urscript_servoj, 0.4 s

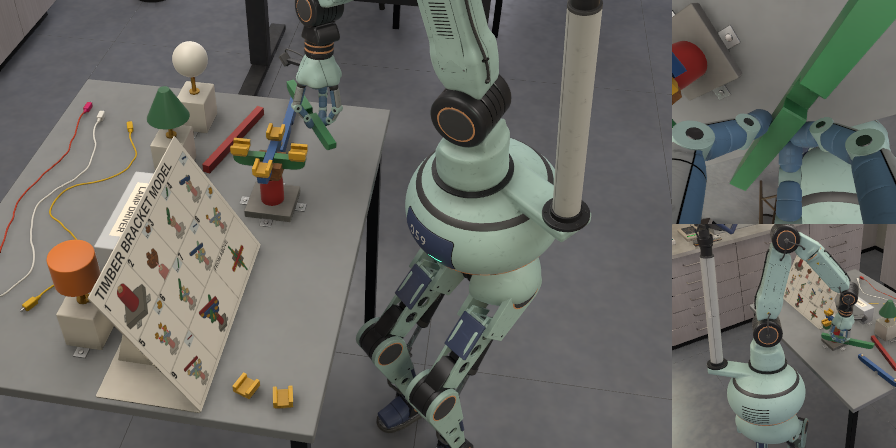R joints 70 5 133 24 45 104, 129 -281 141, 11 11 -99, -97 21 -8, 12, tips 0 -18 147, 6 10 143, -7 10 143. Torso joints 249. Base. Camera 955 967 1225, -42 -60 -68, -82 58 -1
servoj([1.2164, 0.0897, 2.3232, 0.4102, 0.7867, 1.8204])
rq_move(233)
set_thumb([0.000, -0.018, 0.147])
set_index([0.006, 0.010, 0.143])
set_middle([-0.007, 0.010, 0.143])
set_torso([0.249])
set_base([0.000, 0.000, 0.0000])

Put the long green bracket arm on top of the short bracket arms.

servoj([1.0017, -0.0224, 2.1850, 0.2697, 1.0527, 1.6386])
rq_move(255)
set_thumb([0.000, 0.002, 0.137])
set_index([-0.006, -0.004, 0.133])
set_middle([0.005, -0.004, 0.133])
